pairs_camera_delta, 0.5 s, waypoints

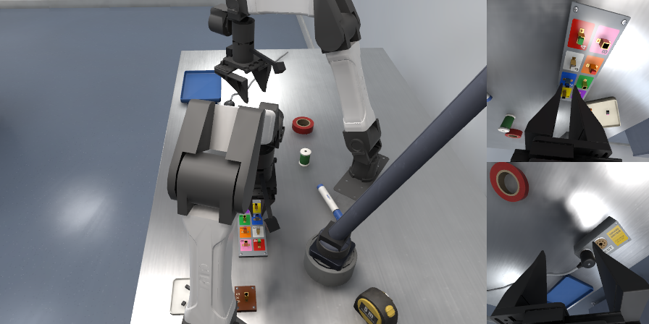R 33 -188 1090, -1 76 65, -64 50 -58, 75. L 30 111 871, -1 57 82, -100 2 -3, 18. Camera 687, 0 -76 -66

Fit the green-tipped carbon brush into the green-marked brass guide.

L: position x=+1 y=-5 z=-12 rotation rx=+0.4 ry=+7.8 rz=+6.8 grip=-1
